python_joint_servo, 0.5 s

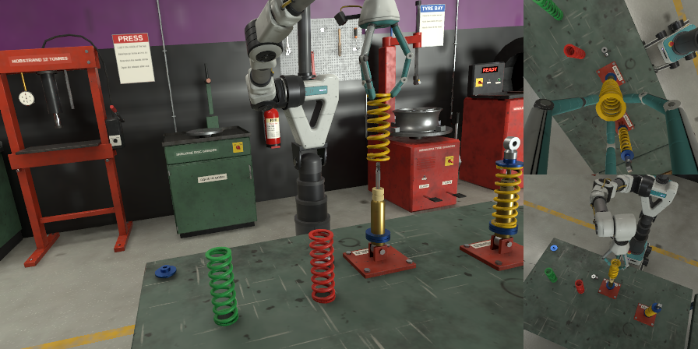R joints 119 17 -94 42 -77 110 87, 670 -105 428, 1 0 -100, -50 87 -1, 46, tips 0 -29 199, 26 15 199, -25 15 199. Torso joints 305. Base. Camera 1388 -584 470, -94 24 -25, 27 96 -8
arm.servo_j([2.084, 0.294, -1.632, 0.737, -1.339, 1.919, 1.520])
arm.gripper.move(0.046)
arm.move_thumb(0.000, -0.029, 0.199)
arm.move_index(0.026, 0.015, 0.199)
arm.move_middle(-0.025, 0.015, 0.199)
torso.move(0.305)
base.move(0.000, 0.000, 0.000)

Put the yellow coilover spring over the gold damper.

arm.servo_j([1.988, 0.379, -1.631, 0.922, -1.357, 1.804, 1.610])
arm.gripper.move(0.031)
arm.move_thumb(0.000, -0.015, 0.196)
arm.move_index(0.006, 0.004, 0.194)
arm.move_middle(-0.006, 0.004, 0.193)
